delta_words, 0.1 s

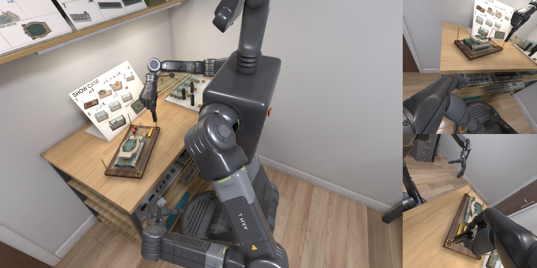R -249 648 843, -2 100 -3, -24 -4 -97, 4, tips 14 33 124, 18 60 125, 7 44 66, -10 40 58, -21 38 54. L -123 750 363, 48 66 59, 86 -21 -46, 96, tips 15 12 123, 21 -106 124, 4 -106 125, -13 -107 122, -28 -104 102. Base. Camera 804, 0 70 71, 100 -1 0

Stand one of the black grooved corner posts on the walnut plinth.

R left 1 down 32 away 1 tipaway 0 close 4t503519493i501480492m500500501r500500500l501500500 L right 0 B500500500
